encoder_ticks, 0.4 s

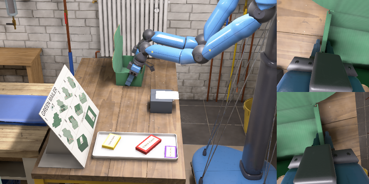R joints 5 18 84 -5 -77 1, 635 -286 27, 42 -13 -90, -12 -99 8, 17. L joints -29 37 53 -14 -70 23, 664 -54 25, 42 3 -91, -13 -99 -10, 21. Torso joints 745. Base. Camera 644 1732 1008, -2 -86 -51, -100 2 0
2107,2257,3000,1989,1173,2059,17,1715,2472,2648,1884,1257,2310,21,745,0,0,2048

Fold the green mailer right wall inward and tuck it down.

2102,2242,3034,1983,1163,2062,32,1713,2445,2785,1894,1163,2285,32,744,0,0,2048
